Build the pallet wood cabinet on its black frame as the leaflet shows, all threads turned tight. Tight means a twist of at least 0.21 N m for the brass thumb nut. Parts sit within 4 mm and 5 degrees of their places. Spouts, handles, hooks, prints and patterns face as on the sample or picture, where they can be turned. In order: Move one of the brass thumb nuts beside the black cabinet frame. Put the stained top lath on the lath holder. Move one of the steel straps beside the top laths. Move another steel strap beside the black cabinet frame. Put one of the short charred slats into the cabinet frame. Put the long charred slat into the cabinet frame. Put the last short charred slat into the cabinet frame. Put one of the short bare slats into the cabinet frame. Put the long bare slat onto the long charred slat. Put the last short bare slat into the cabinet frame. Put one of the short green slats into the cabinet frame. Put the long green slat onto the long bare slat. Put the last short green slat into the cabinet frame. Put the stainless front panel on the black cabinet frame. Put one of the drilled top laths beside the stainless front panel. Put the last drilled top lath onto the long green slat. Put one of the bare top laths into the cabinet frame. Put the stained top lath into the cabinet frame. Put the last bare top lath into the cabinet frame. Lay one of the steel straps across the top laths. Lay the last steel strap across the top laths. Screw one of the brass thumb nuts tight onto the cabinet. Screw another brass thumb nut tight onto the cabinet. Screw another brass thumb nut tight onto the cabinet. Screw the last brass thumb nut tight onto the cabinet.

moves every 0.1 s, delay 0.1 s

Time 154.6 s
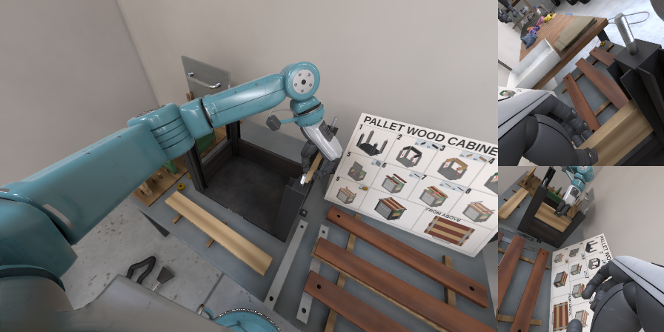C548 R641556257500600500452500588019t517523606i517571607m506544574e624535181 L539593326492600503416492554009t515465624i524442626m507441625e457557322 E520549

L500509500
hold
L500501500
hold
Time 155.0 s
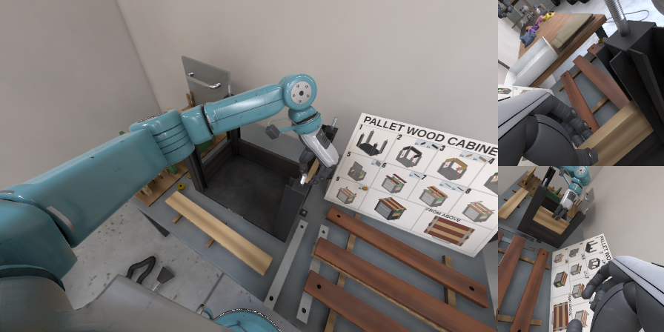C548 R641556257500600500452500588019t517523606i517571607m506544574e624535181 L539597326493600503416492554009t516465624i524442626m507441625e457559322 E520549

hold
Lt501487496i499508498m499506497
L500500500t500496499i500503499m500502499
Lt500501500i500499500m500499500
L500500500t500501500m500499500
Lt500501500i499498500m500498500
Lt500502500i500498500m500497500
Lt500504500i500494500m500495500
Lt500504500
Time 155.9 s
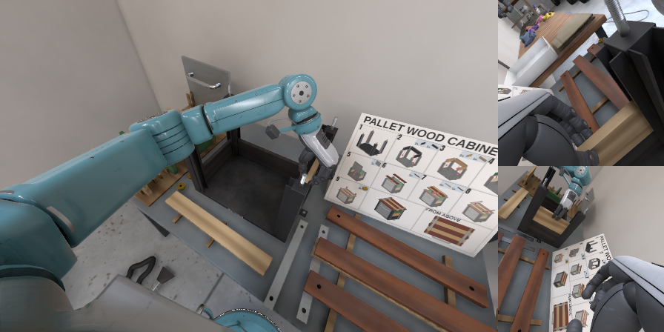C548 R641556257500600500452500588019t517523606i517571607m506544574e624535181 L539597326492600503416492554015t515469624i524439626m507438625e457559322 E520549

Lt500502500i500497500
hold
L500498500t500502500i500499499m500498500
L500491500
